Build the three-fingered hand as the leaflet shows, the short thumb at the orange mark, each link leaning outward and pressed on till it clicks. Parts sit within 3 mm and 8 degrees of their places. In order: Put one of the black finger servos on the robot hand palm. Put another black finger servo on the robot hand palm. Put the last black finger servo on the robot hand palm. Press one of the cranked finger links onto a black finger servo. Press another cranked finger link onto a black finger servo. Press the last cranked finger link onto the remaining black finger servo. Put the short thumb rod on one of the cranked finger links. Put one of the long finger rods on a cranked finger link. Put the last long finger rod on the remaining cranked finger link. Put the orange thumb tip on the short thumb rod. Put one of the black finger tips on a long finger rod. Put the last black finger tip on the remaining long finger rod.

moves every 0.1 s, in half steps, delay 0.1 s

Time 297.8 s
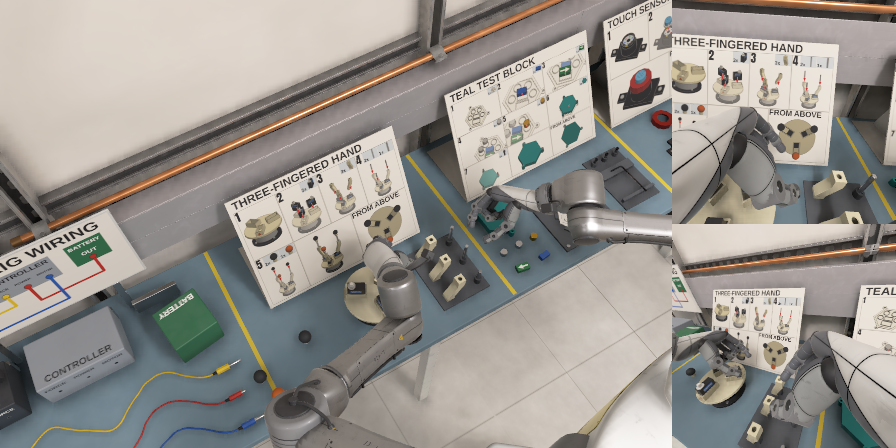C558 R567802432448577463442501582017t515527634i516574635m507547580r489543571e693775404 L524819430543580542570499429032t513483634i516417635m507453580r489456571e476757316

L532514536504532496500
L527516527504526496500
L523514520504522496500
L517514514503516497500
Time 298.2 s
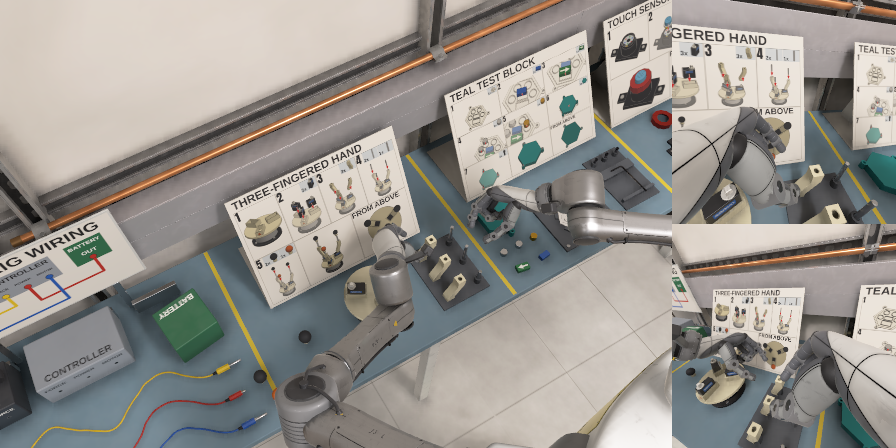C558 R567802432448577463442501582017t515527634i516574635m507547580r489543571e693775404 L531823436553578533554499416032t513483634i516417635m507453580r489456571e480757322

L516514510
L511510506
hold
hold
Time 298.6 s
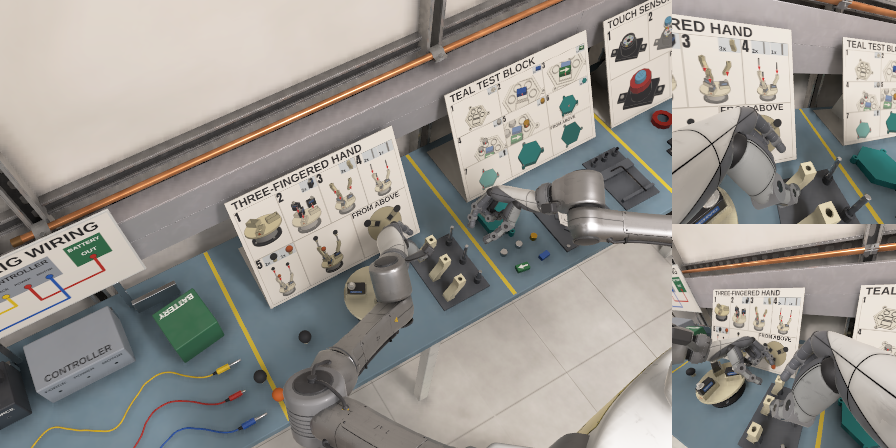C558 R567802432448577463442501582017t515527634i516574635m507547580r489543571e693775404 L534825439556577531549499413032t513483634i516417635m507453580r489456571e483759324

L500498497
hold
L504502499t500497500i500503500
L511510503500502500500t501494500i500507500
L521518507t501491500i500505500
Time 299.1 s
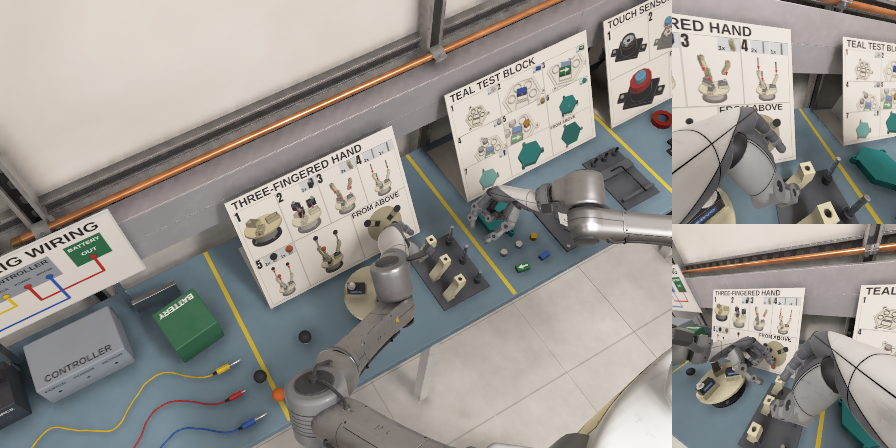C558 R567802432448577463442501582017t515527634i516574635m507547580r489543571e693775404 L535826439556577531549500413030t513481634i516418635m507453580r489456571e483759325

L527524510t500496500i500505500e529520519
L527524512t500498500i500505500e531522519
L523520511501500501500t500498500i500504500e528520517
L518514507
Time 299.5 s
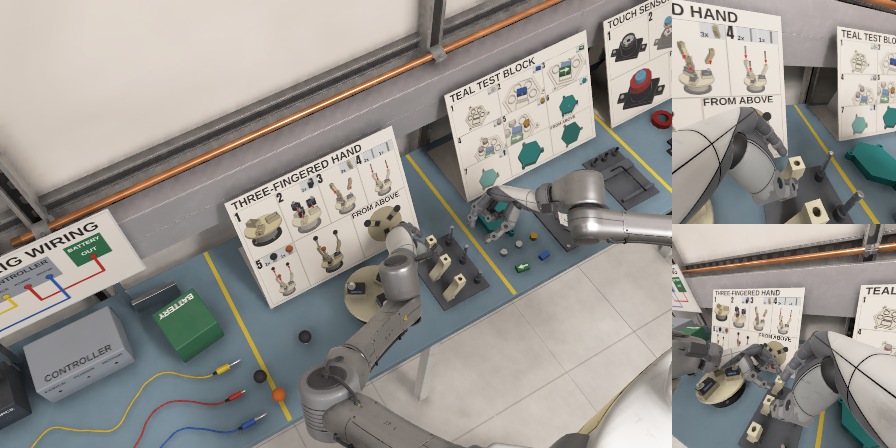C558 R567802432448577463442501582017t515527634i516574635m507547580r489543571e693775404 L540831442556577530548499412020t514476634i516425635m507453580r489456571e488763328

L511510503t500501500
L506504500t500494499i501508499m500500499r500500499
Lt500500501i500501500m499500500r500500501
Lt500499500i500501500r500500501
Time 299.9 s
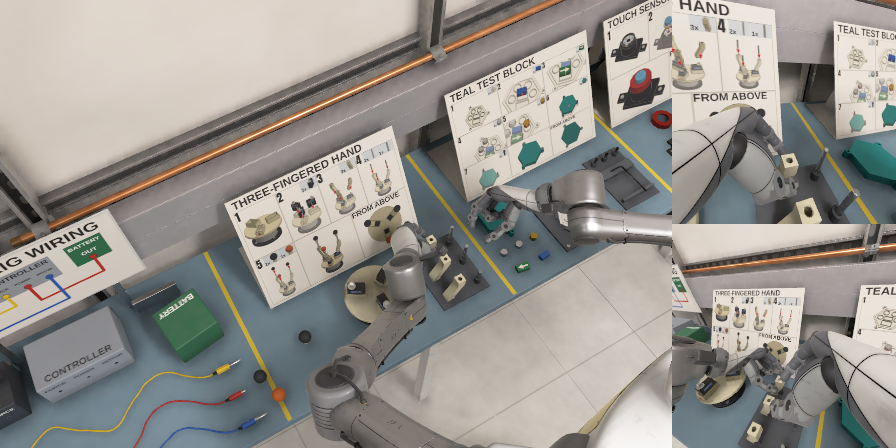C558 R567802432448577463442501582017t515527634i516574635m507547580r489543571e693775404 L542833443556577531548500412014t515472634i517430635m507453580r489456571e491766329

Lt500501501i500496501r500500501
Li500498500
Lt501497500i500503500
Lt501494500i500505500
Lt501494500
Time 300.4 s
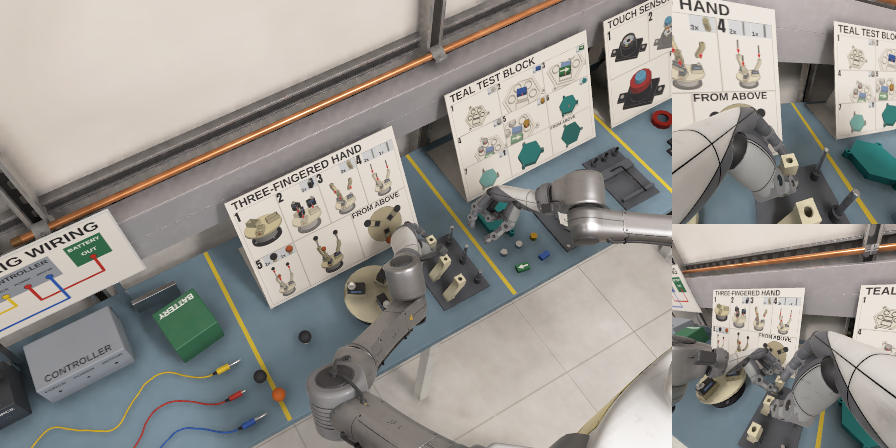C558 R567802432448577463442501582017t515527634i516574635m507547580r489543571e693775404 L542833443556577531548500412015t515472634i517429635m506453580r489456572e491766329

Lt501495500i500505500
Lt501496500i500505500
Lt501495500i500506500
Lt501491497i501509497r500500499
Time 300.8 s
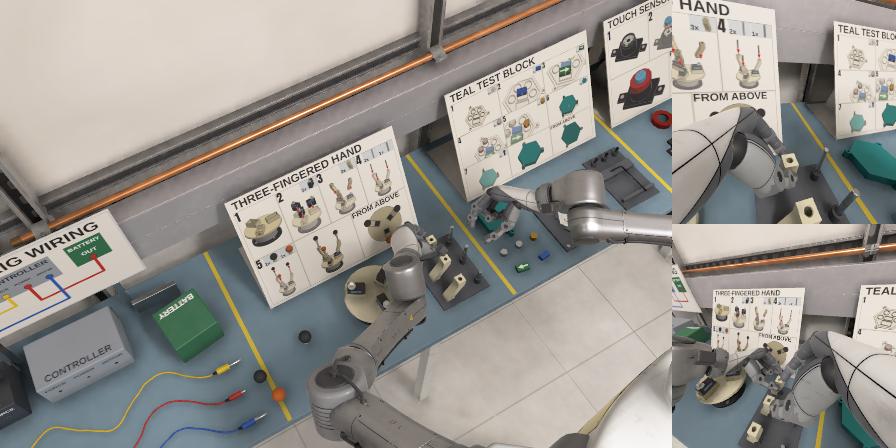C558 R567802432448577463442501582017t515527634i516574635m507547580r489543571e693775404 L542833443556577531548500412007t516467635i517433636m506453580r489456572e491766329

Lt503474490i505525489m500500497r500500497
Lt505459479i508539477
Lt506456476i506542474m501500496r500500497
L500494500t506457477m501500497r500500497
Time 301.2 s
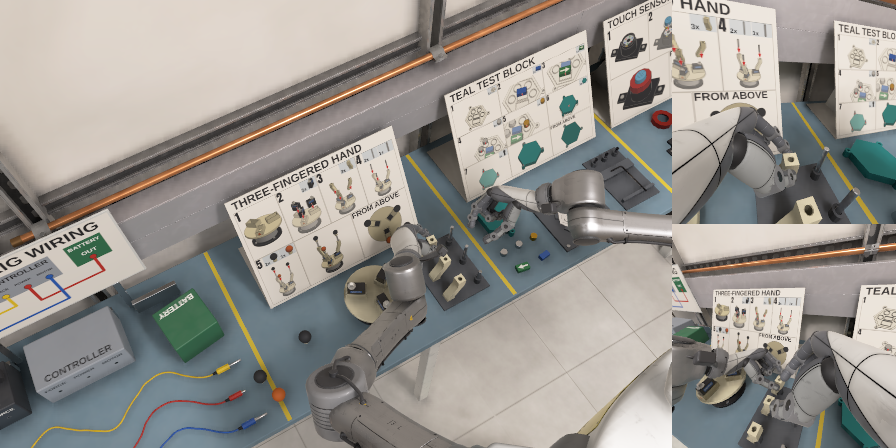C558 R567802432448577463442500582017t515527634i516574635m507547580r489543571e693775404 L542833442556577531548500412004t516464634i522435635m506453577r489456569e491766329

L500490500t506458477i506541475m500500497r500500497
L500476497500502500500t506459478m500500497r500500497
L500460494500504500500t506459478m500500497r500500497
L496452490500514500500t506460478m500500497r500499497
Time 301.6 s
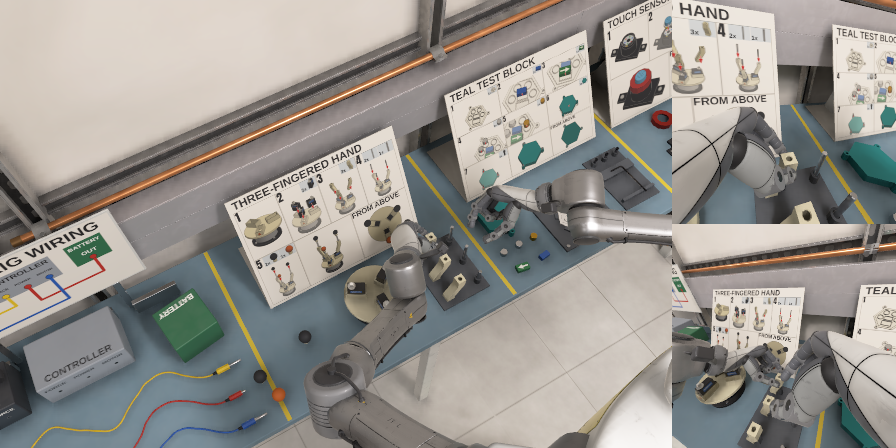C558 R567802432448577463442501582017t515527634i516574635m507547580r489543571e693775404 L542830443556577530547500412003t516463633i518434635m507453574r489456565e491764329

L491454483500526500500t506459478m500500497r500499497
L481458476500534500500t506459478m500500497r500499497
L480460469500538497500t506459478m500500497r500499498
L476462465500540497500t506460478m500499498
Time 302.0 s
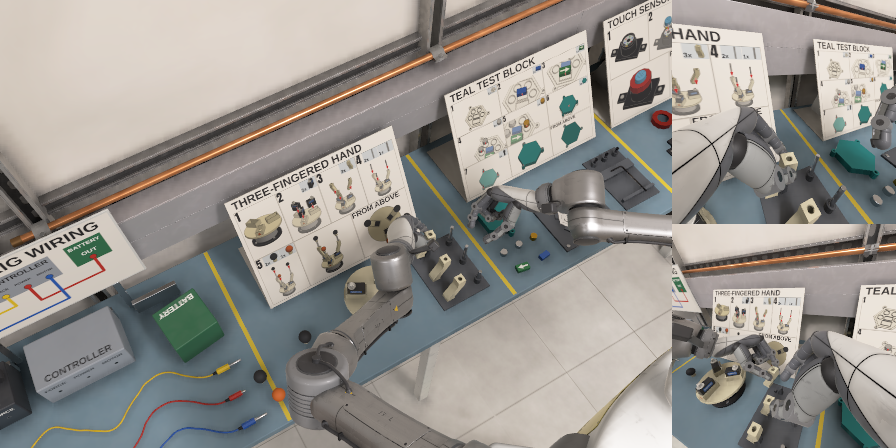C558 R567802432448577463442501582017t515527634i516574635m507547580r489543571e693775404 L540822439560577520531500405003t516463633i517434635m507453570r489455562e483753330

L477462461500542500500t506460478m500499498r500498499
L475464459500542500500t506460478m500499499
L477466458499542499500t506460478i509543474
L475468459499542499500t506460478e497440520
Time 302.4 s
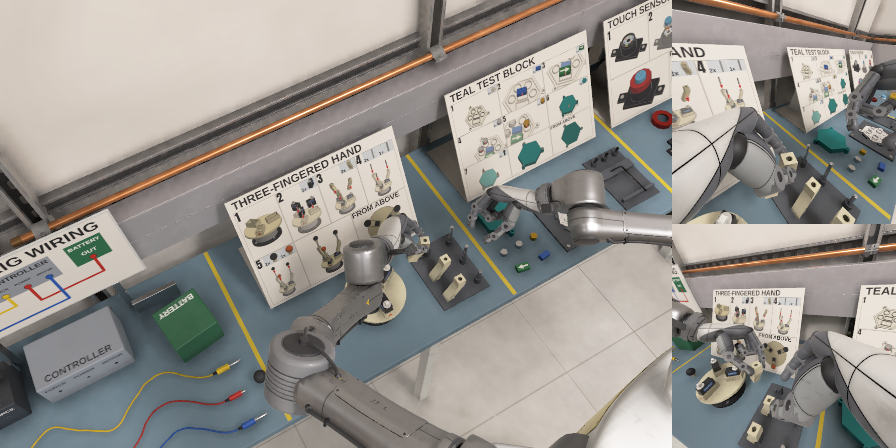C558 R567802432448577463442501582017t515527634i516574635m507547580r489543571e693775404 L536815431564577503503501400004t516463633i517434635m507452568r489453560e477737332

L475470459499542499500t506460478
L475472456499542499500t505460478
L477472455499542499500t505460479
L477472455499542499500t505460479
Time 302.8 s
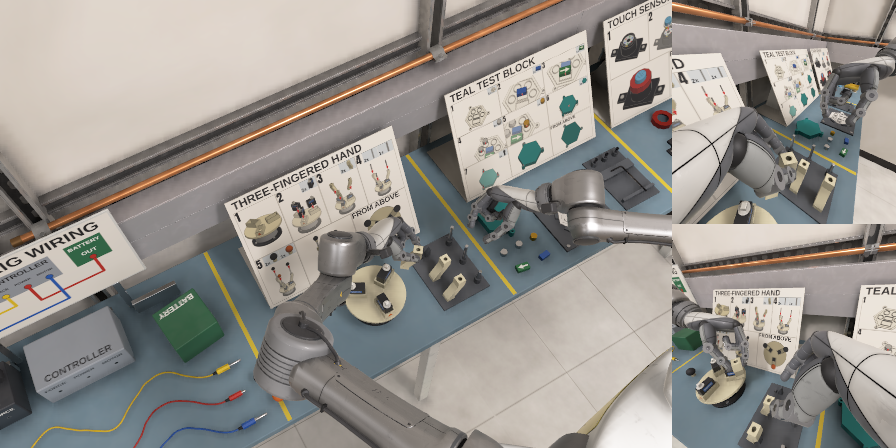C558 R567802432448577463442501582017t515527634i516574635m507547580r489543571e693775404 L530809421562576482472501404004t516462633i517433635m507452568r489453560e476724335

L478474456500542500500t505460479
L478476456499542501500t505460479
L477478455497542500500t505460479
L475480454497542500500t505460478
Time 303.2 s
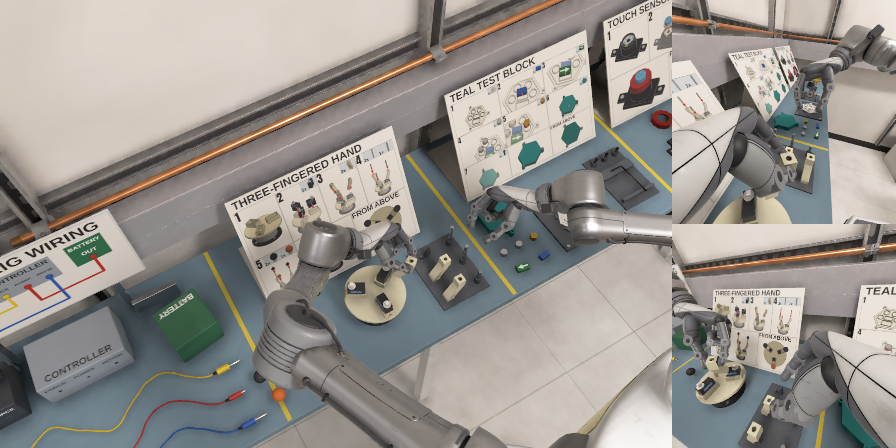C558 R567802432448577463442501582017t515527634i516574635m507547580r489543571e693775404 L526805413555577468449501414004t516463633i517433635m507452568r489453560e477720337

L477480452499542499500t505460478
L478482454499542499500t505460479
L478486454499540499500t505461479
L481492456497538500500t505461479
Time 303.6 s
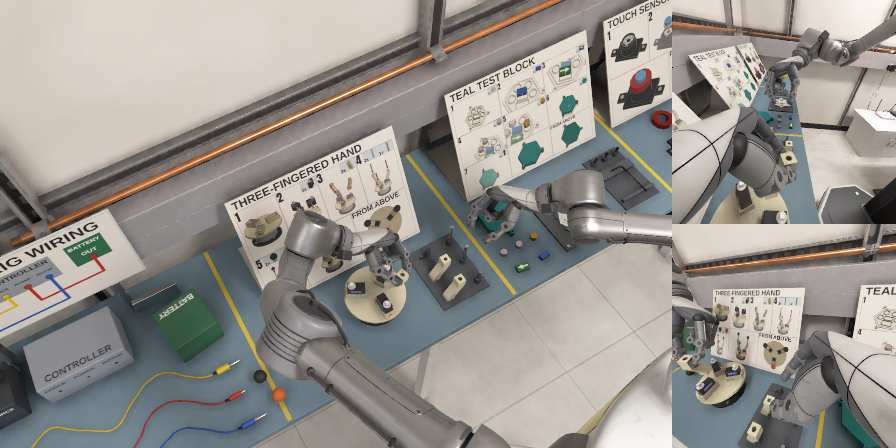C558 R567802432448577463442501582017t515527634i516574635m507547580r489543571e693775404 L521801404545576453427501432004t516463633i517433635m507452568r489453560e479718339

L484498462499534501500t505461479e514522514
L488506469499528501500t505460479
L493516479499520499500t504461479
L497520489499512499500t504461479
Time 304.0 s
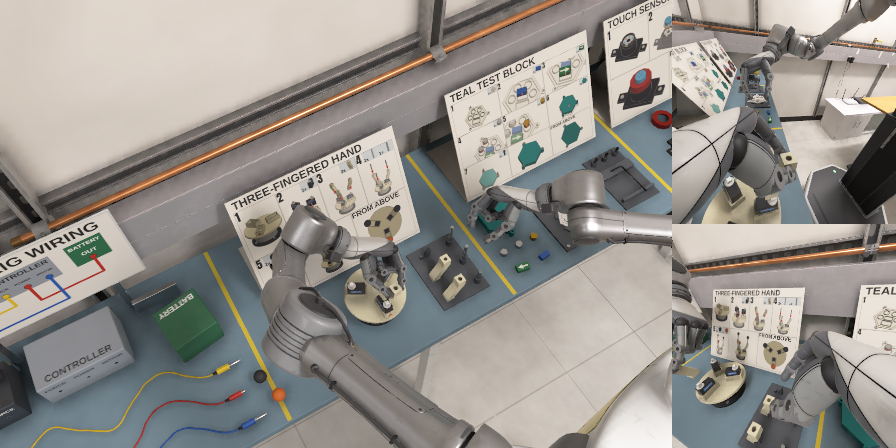C558 R567802432448577463442501582017t515527634i516574635m507547580r489543571e693775404 L517801397533576445414500449004t516463633i517433635m507452568r489453560e480720341

L499520493t504461479
L501512496t504461479
L501504496500502500500t504461479
Lt504461479
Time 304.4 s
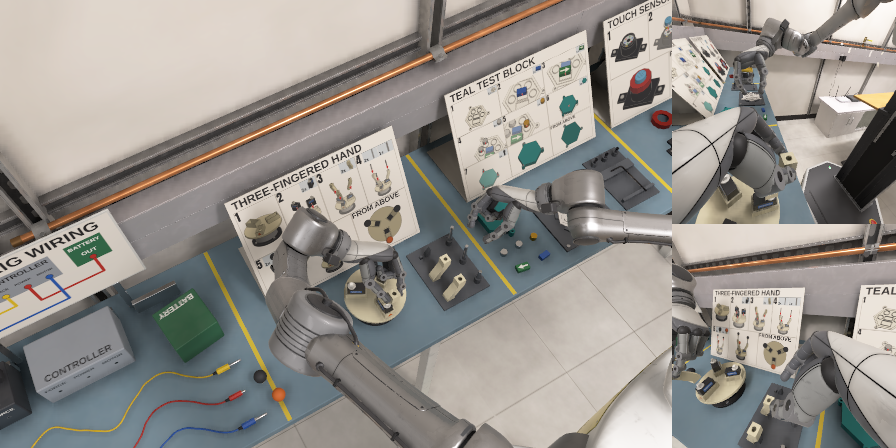C558 R567802432448577463442501582017t515527634i516574635m507547580r489543571e693775404 L517805397532576443412500452004t516463633i517433635m507452568r489453560e483724342

Lt504461479
Lt504461479
Lt504461479
L499498496501502496500t504461479
L497500497503504491500t504461479
L496500496501506487500t504461479
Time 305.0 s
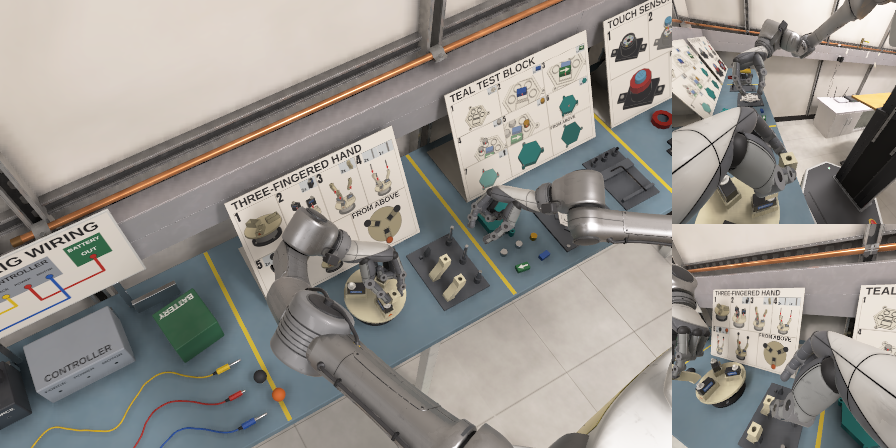C558 R567802432448577463442501582017t515527634i516574635m507547580r489543571e693775404 L517805396532575443412502453004t516463633i517433635m507452568r489453560e483725343

L497500494501506487500t504461479
L499500496501504490500t504461479
Lt504461479
Lt503461479
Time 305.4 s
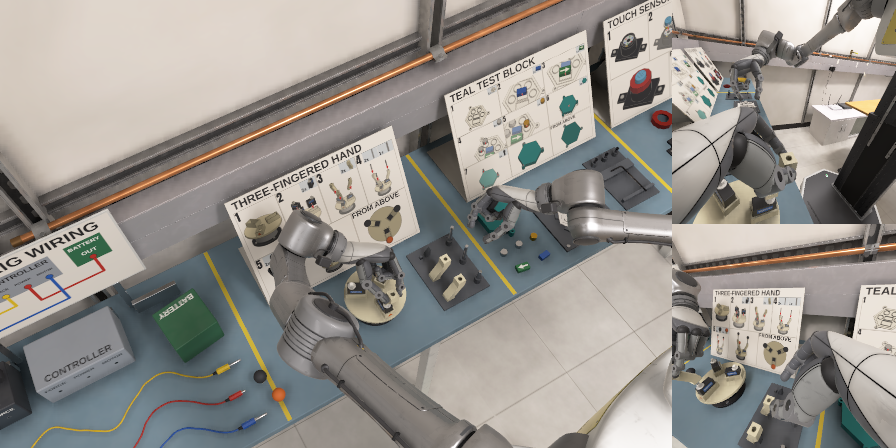C558 R567802432448577463442501582017t515527634i516574635m507547580r489543571e693775404 L516806396536573442411510456004t516463633i517433635m507452568r489453560e485731343

Lt503461479
Lt503461479
Lt503461479
L501498496500500497500t503461479
L501500496t503461479
L503504494t503461479
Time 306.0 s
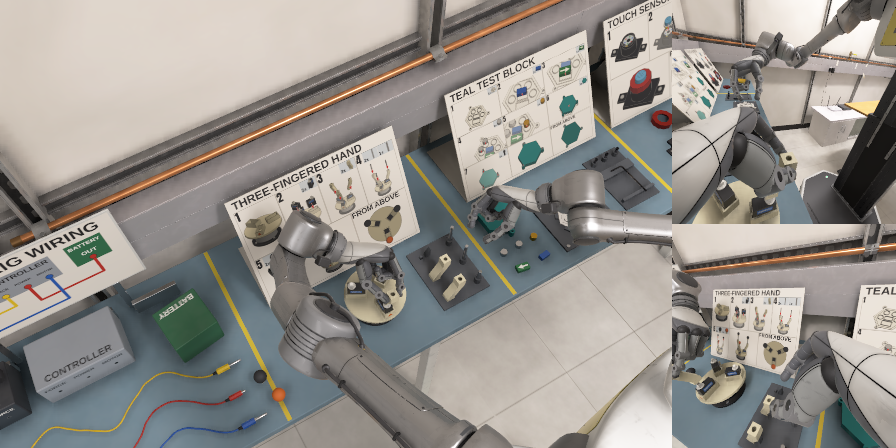C558 R567802432448577463442501582017t515527634i516574635m507547580r489543571e693775404 L517806396537573442411510456004t516463633i517433635m507452568r489453560e485731343

L501506496t503461479i509544473
L501510496t503461479
L500510494t503461479
L500508494t503461479
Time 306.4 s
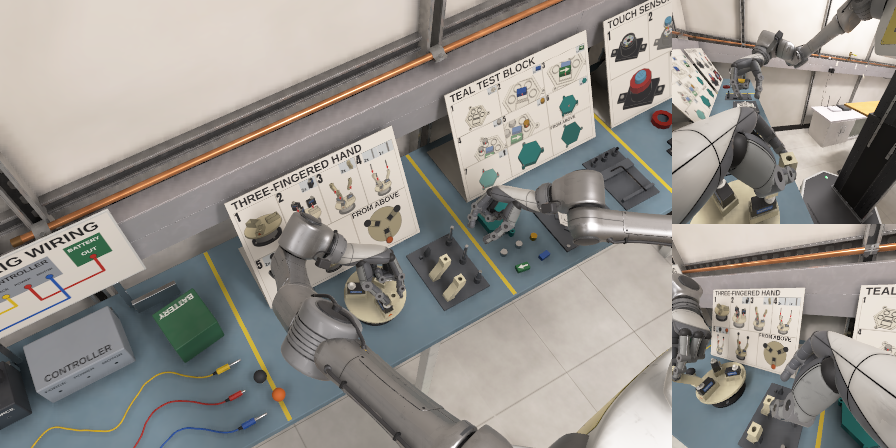C558 R567802432448577463442501582017t515527634i516574635m507547580r489543571e693775404 L517808396537573442411511456004t516463633i518433635m507452568r489453560e486733344

L499506496t503461479
L500506497t503461479
L501506496t503461479
L501506496t503461479
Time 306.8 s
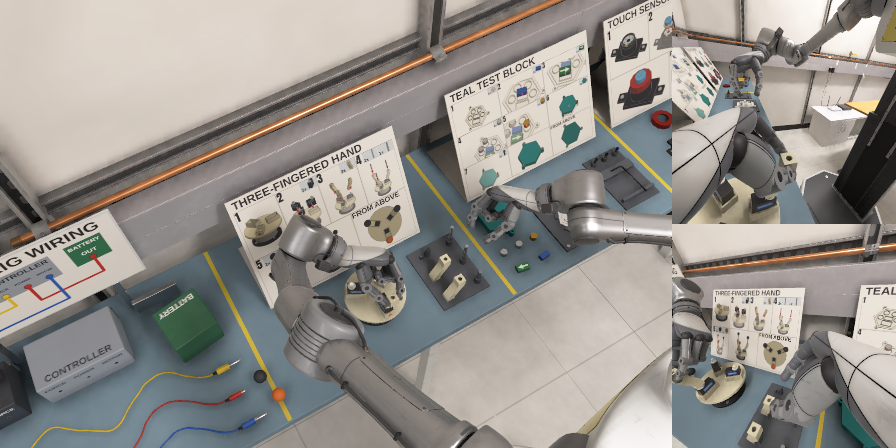C558 R567802432448577463442501582017t515527634i516574635m507547580r489543571e693775404 L517809396537573442411511456004t516463633i518433635m507452568r489453560e487735344

L501506496t503461479
L501506496t503461479
L501504496t503461479
Lt503462480
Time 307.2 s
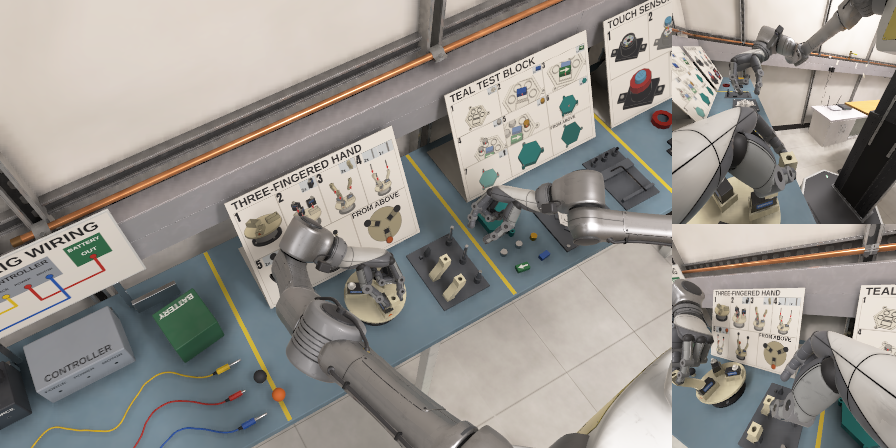C558 R567802432448577463442500582017t515527634i516574635m507547580r489543571e693775404 L517810396537573442411511456004t517462633i518433635m507452568r489453560e487736344

Lt503462480
Lt503462480
L500498497t503462480
Lt502462480
Lt502462480
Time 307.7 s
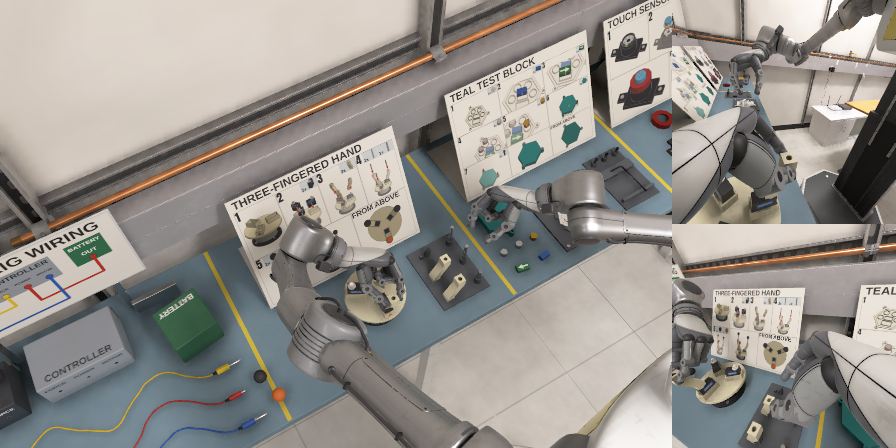C558 R567802432448577463442501582017t515527634i516574635m507547580r489543571e693775404 L517810396537573442411510456004t517462633i518433635m507452568r489453560e488736344

Lt502462480
Lt502462480
Lt502462480
L501500496t502462480
L500504497t502462480
L500508497t502462480
L499510499t502462480
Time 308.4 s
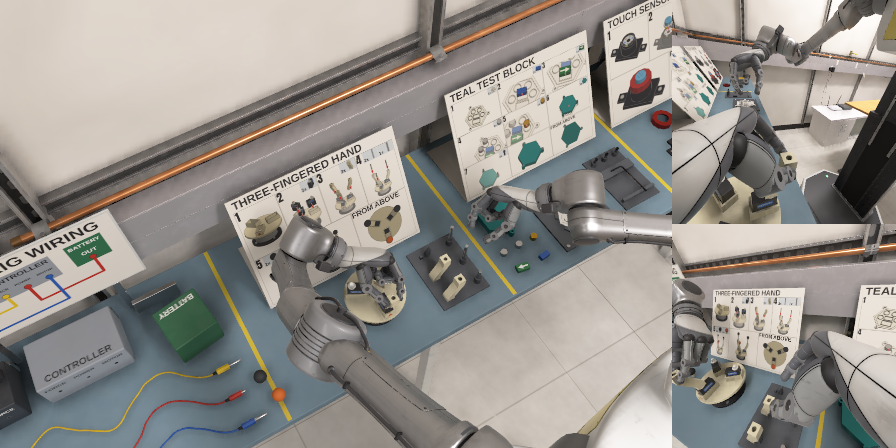C558 R567802432448577463442500582017t515527634i516574635m507547580r489543571e693775404 L517810396537573442411511456004t517462633i518433635m507452568r489453560e488736344

L497514500t502462480
L497518500t502462480
L499520501t505461478i508544475
Lt505461478
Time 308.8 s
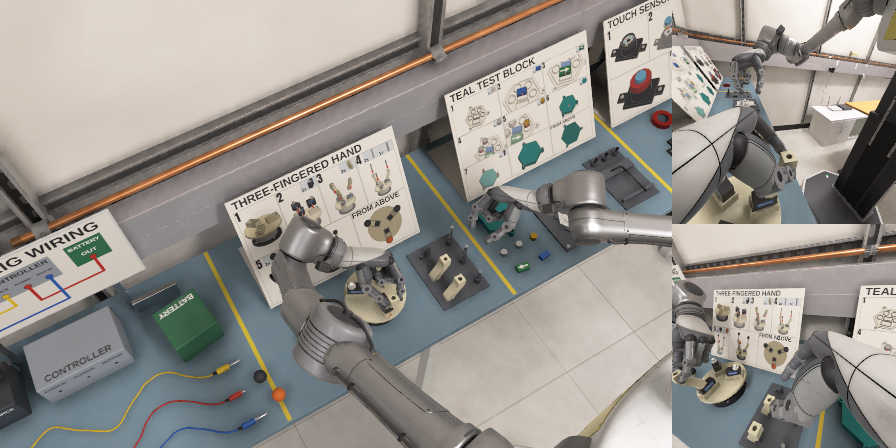C558 R567802431448577463442500582017t515527634i516574635m507547580r489543571e693775404 L517811396537573442411511456003t517461633i518432635m507452568r489453560e490739345

Lt505461479
L499502499500500500500t505462479
Lt505462479
Lt505462479
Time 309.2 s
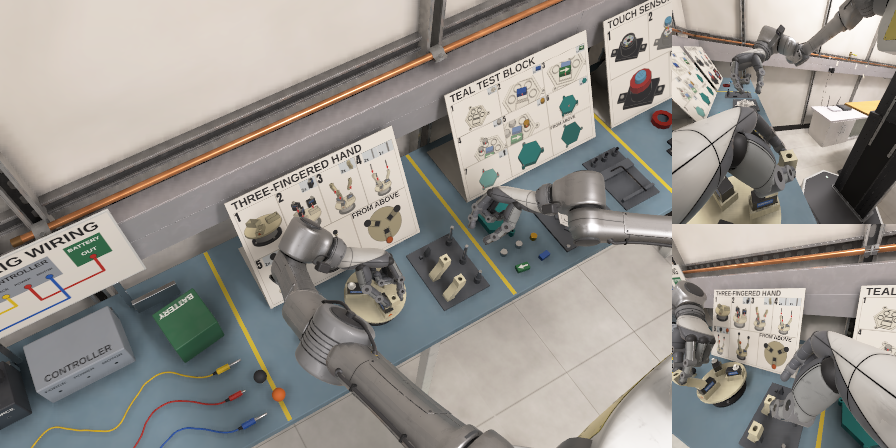C558 R567802431448577463442500582017t515527634i516574635m507547580r489543571e692775404 L517811396538572442411511456003t517460632i517431635m507452568r489453560e490739345

Lt505462479
Lt505462479
Lt505462479
L501504499t502477491i504527490
